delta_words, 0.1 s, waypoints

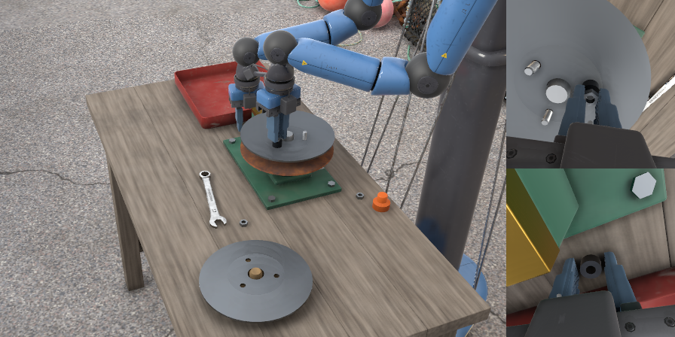R -11 979 1568, 1 100 0, -98 1 -19, 33. L 62 848 1318, 0 100 0, -80 0 -60, 16. Base. Camera 994, 0 58 81, 100 -1 0

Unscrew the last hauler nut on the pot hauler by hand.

R near 1 tipaway 0 L right 1 down 1 near 1 ccw 29 open 11 B500501500
